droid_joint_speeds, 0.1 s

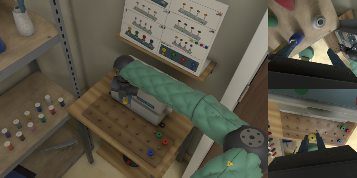R joints 101 56 -111 97 94 -77 58, 809 -397 856, 0 0 -100, -33 -95 0, 25. L joints 120 14 -104 64 -62 97 -132, 902 -9 1260, 0 0 -100, 0 -100 0, 110. Torso joints 584. Camera 178 -373 1715, 63 -6 -78, -7 -100 2

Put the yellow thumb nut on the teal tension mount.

[0.20, -0.13, 0.01, -0.13, 0.14, -0.16, -0.73, 0.83, 0.00, 0.01, 0.00, 0.01, 0.00, -0.01, 0.00, 0.00, 0.006]
